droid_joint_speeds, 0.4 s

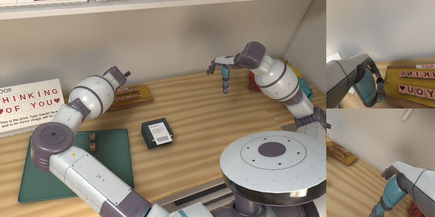R joints 107 55 -41 117 -116 101 -135, 721 -282 245, 0 0 -100, 100 0 0, 119, tips 21 -14 152, 30 130 154, 6 130 155. L joints 135 37 -106 84 61 -77 88, 938 240 49, -1 0 -100, -82 -57 0, 9, tips 24 -36 133, 27 -75 135, 9 -55 79. Torso joints 280. Base. Camera -13 418 1018, 60 -35 -72, -39 -91 12

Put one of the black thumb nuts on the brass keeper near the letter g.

[0.00, 0.00, 0.00, 0.00, 0.00, 0.00, 0.00, 0.00, 0.000, 0.000, 0.000, 0.000, 0.000, 0.000, 0.000, 0.000, 0.000, 0.00, 0.00, 0.00, -0.01, 0.00, 0.00, 0.00, 1.00, 0.000, 0.000, 0.000, 0.000, 0.000, 0.000, 0.000, 0.000, 0.000, 0.000, 0.000, 0.000, 0.000]
